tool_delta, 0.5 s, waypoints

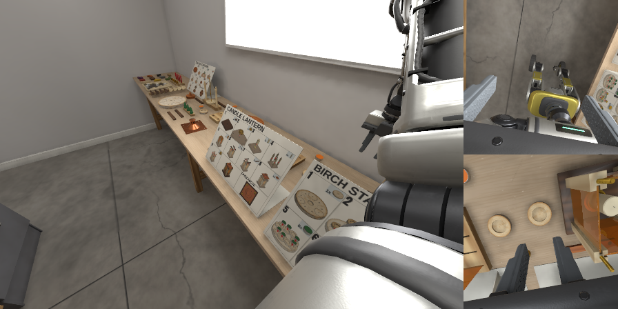R 459 321 399, 0 100 0, 58 0 -81, 32. L -277 -42 45, 0 100 0, 82 0 57, 110. Base. Head -35 40. Camera 1372, 0 64 77, 100 0 0

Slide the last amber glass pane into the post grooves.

L499500500 B552500503
